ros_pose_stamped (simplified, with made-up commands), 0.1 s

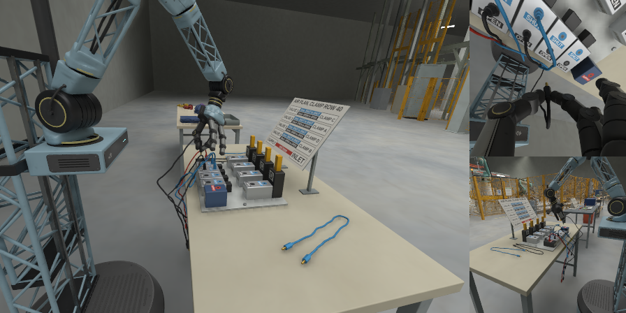R 498 35 1053, -33 -35 -88, 60 -79 9, 6, tips 0 -16 175, 30 95 177, 0 13 177, -30 95 176. Base. Camera 417 -839 1309, 24 92 -32, 97 -23 5
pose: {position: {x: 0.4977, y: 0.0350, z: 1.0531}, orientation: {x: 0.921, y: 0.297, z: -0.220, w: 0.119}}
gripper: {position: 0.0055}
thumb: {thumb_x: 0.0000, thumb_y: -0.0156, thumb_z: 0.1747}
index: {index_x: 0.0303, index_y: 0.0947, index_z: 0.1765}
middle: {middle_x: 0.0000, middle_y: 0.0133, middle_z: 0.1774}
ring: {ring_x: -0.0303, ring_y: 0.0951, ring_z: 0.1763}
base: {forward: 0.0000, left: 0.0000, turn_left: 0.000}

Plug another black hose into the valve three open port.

pose: {position: {x: 0.5179, y: 0.0352, z: 1.0229}, orientation: {x: 0.922, y: 0.299, z: -0.214, w: 0.120}}
gripper: {position: 0.0000}
thumb: {thumb_x: 0.0000, thumb_y: 0.0144, thumb_z: 0.1587}
index: {index_x: 0.0303, index_y: 0.0946, index_z: 0.1766}
middle: {middle_x: 0.0000, middle_y: -0.0328, middle_z: 0.1475}
ring: {ring_x: -0.0303, ring_y: 0.0948, ring_z: 0.1764}
